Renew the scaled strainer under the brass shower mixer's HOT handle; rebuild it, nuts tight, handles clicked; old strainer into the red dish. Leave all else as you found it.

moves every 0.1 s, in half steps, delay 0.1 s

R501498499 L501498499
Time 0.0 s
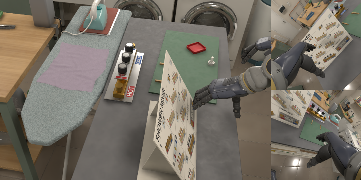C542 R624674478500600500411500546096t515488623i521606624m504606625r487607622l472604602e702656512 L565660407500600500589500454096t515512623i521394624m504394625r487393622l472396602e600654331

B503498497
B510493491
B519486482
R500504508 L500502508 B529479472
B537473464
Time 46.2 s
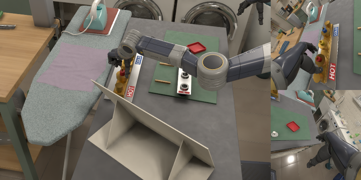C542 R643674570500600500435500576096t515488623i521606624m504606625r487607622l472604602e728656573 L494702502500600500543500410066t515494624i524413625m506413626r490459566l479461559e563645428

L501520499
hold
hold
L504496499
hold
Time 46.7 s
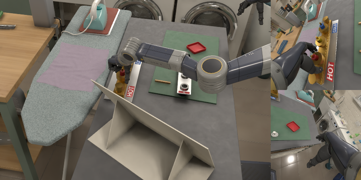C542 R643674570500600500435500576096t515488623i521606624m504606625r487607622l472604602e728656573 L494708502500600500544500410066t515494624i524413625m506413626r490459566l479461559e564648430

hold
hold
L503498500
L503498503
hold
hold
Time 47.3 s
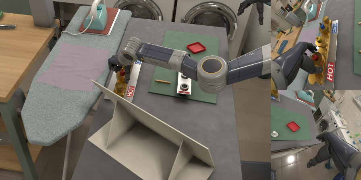C542 R643674570500600500435500576096t515488623i521606624m504606625r487607622l472604602e728656573 L494708502500600500544500410066t515494624i524413625m506413626r490459566l479461559e564648430

hold
Lt500495500i500505500m500505500
hold
Lt500495500i500505500m500505500
Lt500496500i500505500m500505500
Lt500496500i500505500m500506500
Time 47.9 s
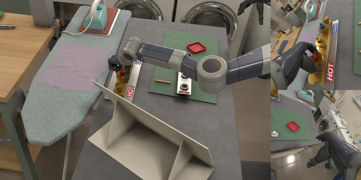C542 R643674570500600500435500576096t515488623i521606624m504606625r487607622l472604602e728656573 L494707502500600500544500410056t515489624i524418625m506418626r490459566l479461559e564648430

Lt500496500i500505500m500506500
Lt500496500i500505500m500502500
Lt500499500i500501500
Lt501485498i499507499m500508498r500500499l500500499
Lt502470493i498514497m500515495r500500497l500500497
Lt503461488i498520496m499520493l501500497
Li498519496r500500497
Lt503461487i498521495m500522493r500500497l501499498
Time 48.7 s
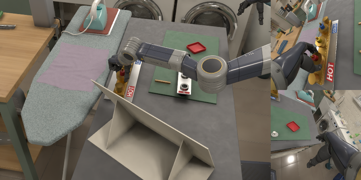C542 R643674570500600500435500576096t515488623i521606624m504606625r487607622l472604602e728656573 L494708502500600500544500410045t515483624i524424625m506423625r490459563l479461557e564648430

L503496500500498500500m500522493l500500498e497492503
L503496500500490500500r500500497l500500498
L503496500500482500500t503461487l500500498
L503496500500476500500t503464489i497519496m499520494r500499497l500499498
L503496497500470500500t503471493i498514497m500516495l500499498
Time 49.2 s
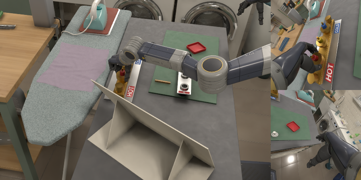C542 R643674570500600500435500576096t515488623i521606624m504606625r487607622l472604602e728656573 L494708502500600500552500414045t515484624i525424625m506423625r490459559l479460553e564646428

L503498497500460500500r500499498
L503498497500452500500i498515497r500499498l500499499
L504498499500444500500l500499499e496486504
L504498499500436500500t503469492i498516497m499517495r500499499e500500511
L504498499500426500500t503466490i498518496m499519494e500516528
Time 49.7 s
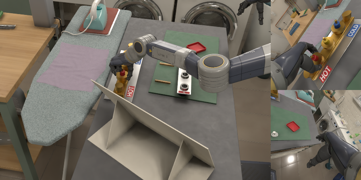C542 R643674570500600500435500576096t515488623i521606624m504606625r487607622l472604602e728656573 L494708502500600500583500444045t515484624i524424625m507423625r490458556l478458551e563643425

L504498499500412500500t504462488i497520495m499521493
L504498499500410500500t504460487i497521495m499522493
L504498499500424500500
L504496499500448500500
L504498499499476499500
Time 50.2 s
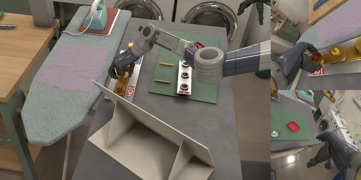C542 R643674570500600500435500576096t515488623i521606624m504606625r487607622l472604602e728656573 L494707502500600500599500513045t515483624i524424625m506423625r490457556l478458551e563644437

Lt503463488i498520495m500520493
Lt502471493i498515497m500516495
Lt503468491i498517496m500518494
L503496500t501482497i499510499m500510498
L497496503t500498500i500501500m500501500
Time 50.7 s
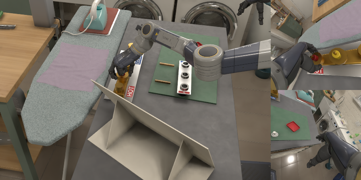C542 R643674570500600500435500576096t515488623i521606624m504606625r487607622l472604602e728656573 L494707502500600500598500519045t515484624i524424625m506423625r490457556l478458551e563644440

L487496513t500501500i500499500m500499500
L474496525t500501500i500497500m500497500
L460498525t501500500i500495500m500495500
L447498512t501502499i500492500m500493500r500501502l500501501
L442498498t500502500i500493500m500494500r500501504l500501504
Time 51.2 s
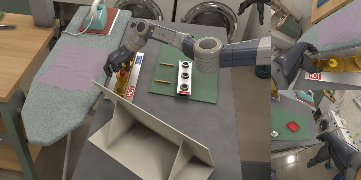C542 R643674570500600500435500576096t515488623i521606624m504606625r487607622l472604602e728656573 L487707507501600500598499519058t516493625i524420625m506420626r490457556l478458551e564644450

L450496468500500503500t498499500r500503504l500501503
L464496440t497496500r500501506l501501505
L491498431t494496500
L521500432t489498500r500500504l500500503
L549502453t487506500l500500502e487504409
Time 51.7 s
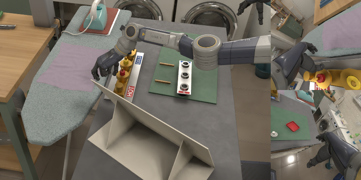C542 R643674570500600500435500576096t515488623i521606624m504606625r487607622l472604602e728656573 L478706498500600500598500520054t522483624i524415625m506415626r490460563l479460557e564643452

L569502488t490510500r500500502
L567500527t495510499l501501502
L542500557t499508499
L509500567t503504500
L474500556t507500501
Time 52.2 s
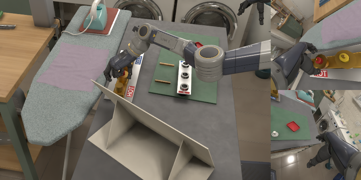C542 R643674570500600500435500576096t515488623i521606624m504606625r487607622l472604602e728656573 L490707500500600500598500519067t505497623i524415625m506415626r490460566l479461560e563644440

L449498533t509496501
L438496493t506492501
L444498460t502491501
L473498437t498490500
L501496426t493492500
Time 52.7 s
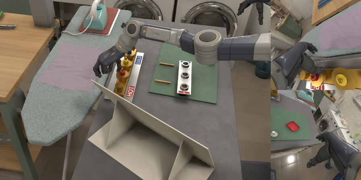C542 R643674571500600500435500576096t515488623i521606624m504606625r487607622l472604602e728656573 L478707504500600500598499519064t524494625i524415625m506415626r490460566l479461560e566643459

L532498435e482504401
L564502466t490506500
L571502507t493509500
L559502546t496511500
L526500567t500508500
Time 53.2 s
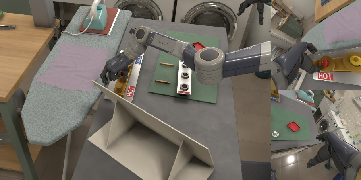C542 R643674569500600500435500576096t515488623i521606624m504606625r487607622l472604602e728656573 L488706495500600500598500519059t509488624i524415625m506415626r490460566l479461560e563644437

L488498571t506505500
L458498546t509499501
L442498512t509494501
L444498479t504492501
L461496448t501491500
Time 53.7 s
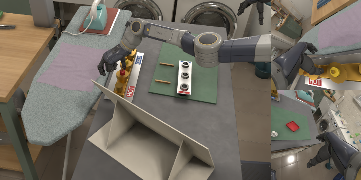C542 R643674571500600500435500576096t515488623i521606624m504606625r487607622l472604602e728656573 L482707507501600500598499519069t518499624i524415625m506415626r490460566l479461560e565643456

L484496429t497491500
L515498430e482504406
L546502444t490503500e485506404
L567504483t491508500e495508432
L569502522t494511500e499508476
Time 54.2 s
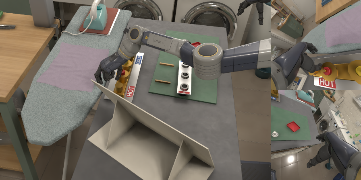C542 R643674569500600500435500576096t515488623i521606624m504606625r487607622l472604602e728656573 L483706492500600500598500520053t515482624i524415625m506415626r490460566l479461560e563643441

L546500556t498511500e501502527
L513500574t503509501
L476498562t507504501
L450496537t509497501
L442496498t506493501
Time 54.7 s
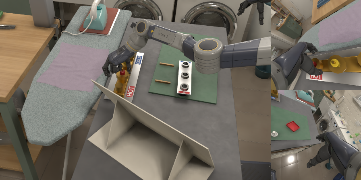C542 R643674570500600500435500576096t515488623i521606624m504606625r487607622l472604602e728656573 L487706506500600500598500519072t513501624i524415625m506415626r490460566l479461560e564644448

L445498461t502491501
L468496439t499491501
L500498431t493492500
L528500434t491498500e483506399
L559502463t489505499
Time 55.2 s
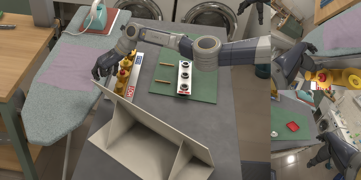C542 R643674570500600500435500576096t515488623i521606624m504606625r487607622l472604602e728656573 L478706496500600500598500520053t520483625i524415625m506415626r490460566l479461560e564643450

L572500497t494508499
L563494528t497508500
L546486542t501506500
L528478540t502504500
L515476527t503501500
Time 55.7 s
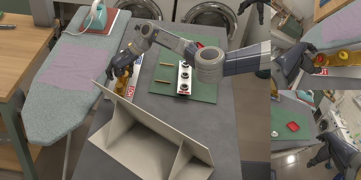C542 R643674570500600500435500576096t515488623i521606624m504606625r487607622l472604602e728656573 L493704499500600500598500519063t512493624i524415625m506415626r490460566l479461560e563644437

L508484511t503499501
hold
hold
hold
hold
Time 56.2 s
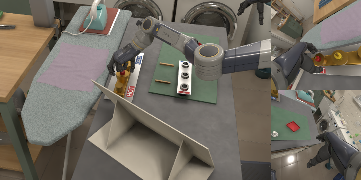C542 R643674570500600500435500576096t515488623i521606624m504606625r487607622l472604602e728656573 L494702502500600500598500519063t515492625i524415625m506415626r490460566l479461560e562643439

L503498500i500502500m501502500
L504498499t500497500i500505500m501505500
Lm500505500
Li500505500m500505500
Lt500497500i500505500m500506500
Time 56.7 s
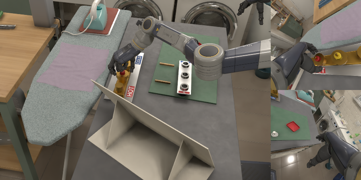C542 R643674570500600500435500576096t515488623i521606624m504606625r487607622l472604602e728656573 L494702502500600500598500519056t515490625i524419625m506419626r490460566l479461560e562643439

Li500505500m500506500
Lt500497500i500505500m500506500
Lt500496500i500505500m500506500
Lt500496500i500505500m500506500
Lt500495500i500505500m500506500
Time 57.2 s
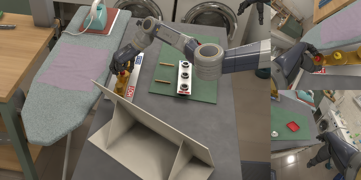C542 R643674570500600500435500576096t515488623i521606624m504606625r487607622l472604602e728656573 L494702502500600500598500519042t515485625i524427625m506429626r490460566l479461560e562643439

Lt500494500i500505500m500506500
Lt500494500i500505500m500506500
Lt500494500i500506500m500506500
Lt500493500i500506500m500506500
Lt500493500i500506500m500506500
